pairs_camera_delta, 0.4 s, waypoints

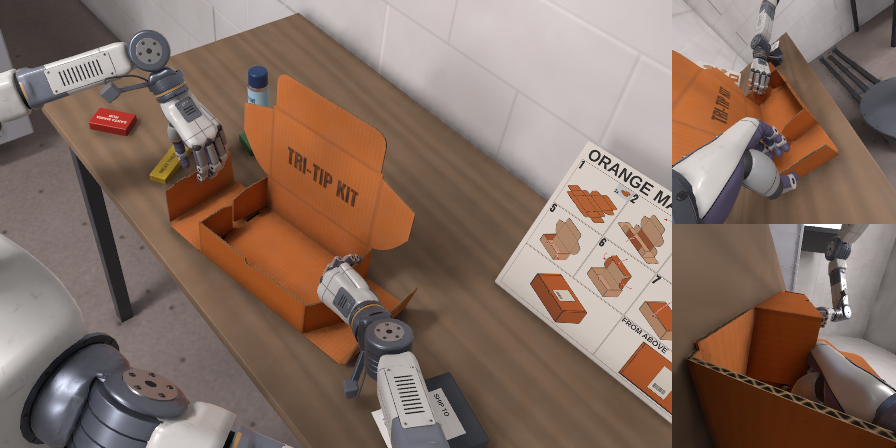R 25 97 1186, 24 -25 94, -87 -48 10, 0, tips 9 42 122, 21 52 125, 5 54 124, -12 55 123, -28 50 109. L -261 -102 1261, -6 68 73, -75 -52 42, 32, tips 15 -23 124, 21 -70 126, 4 -70 125, -13 -70 121, -27 -73 109. Base. Camera 1798, 7 -68 -73

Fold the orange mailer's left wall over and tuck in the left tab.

R: position x=-3 y=+7 z=+11 rotation rx=+1.5 ry=+0.7 rz=-1.2 thumb thumb_x=+11 thumb_y=+37 thumb_z=-22 index index_x=-2 index_y=-23 index_z=-13 middle middle_x=+0 middle_y=-11 middle_z=-6 ring ring_x=+1 ring_y=-9 ring_z=-4 little little_x=+0 little_y=+1 little_z=+0 | L: position x=+2 y=+1 z=+3 rotation rx=-0.4 ry=-0.3 rz=+0.2 grip=+1 thumb thumb_x=+0 thumb_y=+0 thumb_z=+0 middle middle_x=+0 middle_y=+1 middle_z=+0 ring ring_x=+0 ring_y=+0 ring_z=+0 little little_x=+0 little_y=+1 little_z=+0 | base forward=+0 left=+0 turn_left=+0.0
